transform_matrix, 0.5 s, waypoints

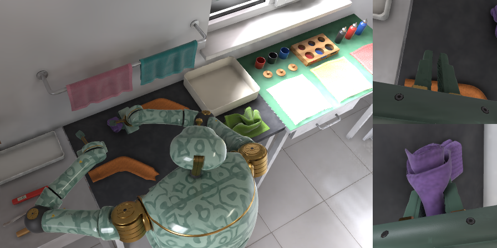R 642 59 25, 50 20 -84, 85 8 52, 22. L 528 242 98, 57 -1 -82, -1 -100 1, 9. Base. Camera -289 329 1451, 46 -32 -83, -49 -87 6
right matrix: -0.172 0.848 0.501 0.642 0.977 0.081 0.198 0.059 0.127 0.524 -0.842 0.025; gripper: 0.022
left matrix: 0.822 -0.014 0.569 0.528 -0.007 -1.000 -0.015 0.242 0.569 0.008 -0.822 0.098; gripper: 0.009
base: 0.000 0.000 0.000

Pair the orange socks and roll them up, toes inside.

right matrix: -0.172 0.847 0.503 0.648 0.978 0.083 0.194 0.059 0.122 0.525 -0.842 0.030; gripper: 0.041
left matrix: 0.822 -0.014 0.569 0.528 -0.007 -1.000 -0.015 0.241 0.570 0.008 -0.822 0.098; gripper: 0.010
